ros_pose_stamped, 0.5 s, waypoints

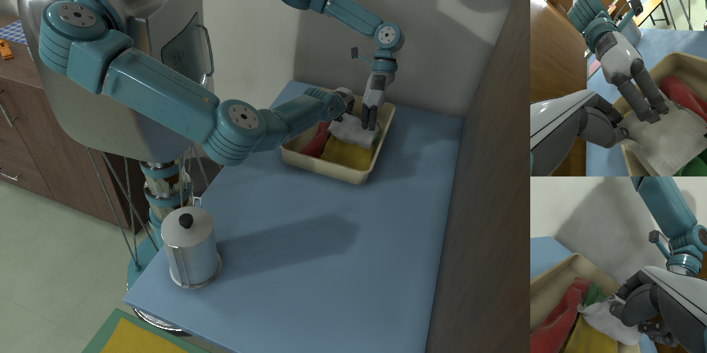R 481 170 913, 14 34 -93, 34 87 37, 0, tips 16 43 121, 20 58 124, 5 58 124. L 556 158 916, 5 3 -100, 6 100 4, 0, tips 16 -41 123, 21 -56 125, 4 -55 125. Base. Camera 519 -775 1582, -19 69 -70, 97 26 0
right_pose: {position: {x: 0.4807, y: 0.1696, z: 0.9125}, orientation: {x: 0.181, y: 0.965, z: 0.185, w: 0.036}}
right_gripper: {position: 0.0000}
right_thumb: {thumb_x: 0.0157, thumb_y: 0.0431, thumb_z: 0.1213}
right_index: {index_x: 0.0199, index_y: 0.0580, index_z: 0.1243}
right_middle: {middle_x: 0.0047, middle_y: 0.0583, middle_z: 0.1242}
left_pose: {position: {x: 0.5560, y: 0.1578, z: 0.9163}, orientation: {x: 0.029, y: 0.999, z: 0.017, w: 0.026}}
left_gripper: {position: 0.0000}
left_thumb: {thumb_x: 0.0164, thumb_y: -0.0411, thumb_z: 0.1234}
left_index: {index_x: 0.0214, index_y: -0.0558, index_z: 0.1253}
left_middle: {middle_x: 0.0036, middle_y: -0.0548, middle_z: 0.1245}
base: {forward: 0.0000, left: 0.0000, turn_left: 0.000}

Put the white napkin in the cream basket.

right_pose: {position: {x: 0.4748, y: 0.1395, z: 0.8843}, orientation: {x: 0.181, y: 0.965, z: 0.185, w: 0.035}}
right_thumb: {thumb_x: 0.0178, thumb_y: 0.0610, thumb_z: 0.1129}
right_index: {index_x: 0.0199, index_y: 0.0431, index_z: 0.1182}
right_middle: {middle_x: 0.0043, middle_y: 0.0519, middle_z: 0.1210}
left_pose: {position: {x: 0.5494, y: 0.1277, z: 0.8868}, orientation: {x: 0.029, y: 0.999, z: 0.017, w: 0.026}}
left_thumb: {thumb_x: 0.0166, thumb_y: -0.0510, thumb_z: 0.1199}
left_index: {index_x: 0.0207, index_y: -0.0475, index_z: 0.1222}
left_middle: {middle_x: 0.0039, middle_y: -0.0515, middle_z: 0.1229}
